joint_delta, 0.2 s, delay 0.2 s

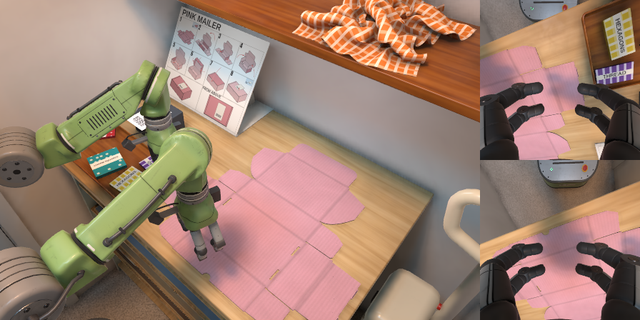R joints -17 -14 79 41 131 134 58, 493 -66 903, 1 0 -100, 0 100 0, 46, tips 18 -31 131, 18 31 131, -18 31 131, -18 -31 131. L joints -5 -5 55 65 121 152 33, 507 148 901, -1 -7 -100, 0 100 -7, 47, tips 18 31 130, 18 -31 130, -18 -31 130, -18 31 130. Torso joints 721. Base. Camera 360 -489 1580, 34 62 -71, 87 -48 0

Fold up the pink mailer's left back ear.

R503502498499502499498499t500500500i500500500m500500500r500500500 L498503498498499499502501t500500500i500500500m500500500r500500500 B530422559
